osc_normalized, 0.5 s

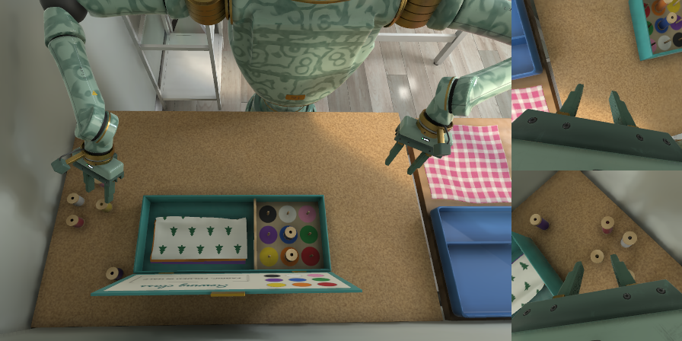R 466 -530 83, 46 -27 -85, -49 -87 1, 50. L 411 243 143, 34 -17 -93, -43 -90 1, 48. Base. Camera 706 -149 842, -37 3 -93, 1 100 3

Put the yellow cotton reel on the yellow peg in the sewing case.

[0.075, -0.045, -0.219, 0.000, 0.000, 0.000, 0.09, 0.000, 0.000, 0.000, 0.000, 0.000, 0.000, 0.12, 0.000, 0.000, 0.000]
